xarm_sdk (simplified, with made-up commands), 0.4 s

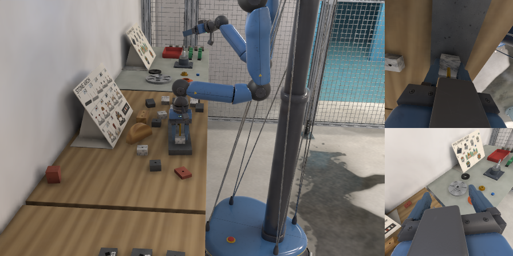R 508 -392 367, 86 -34 -37, -37 -93 0, 94. L 327 294 57, 0 0 -100, -93 -37 0, 43. Base. Camera -150 1674 796, 26 -86 -43, -95 -31 3
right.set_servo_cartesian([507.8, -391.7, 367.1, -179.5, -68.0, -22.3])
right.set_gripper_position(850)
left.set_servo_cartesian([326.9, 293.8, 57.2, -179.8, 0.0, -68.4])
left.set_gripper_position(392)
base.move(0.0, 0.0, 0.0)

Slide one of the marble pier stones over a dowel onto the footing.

right.set_servo_cartesian([507.7, -391.7, 367.1, -179.5, -68.0, -22.3])
left.set_servo_cartesian([327.0, 293.8, 50.0, -179.8, 0.0, -68.4])
left.set_gripper_position(564)
base.move(-0.1, 0.1, 0.0)
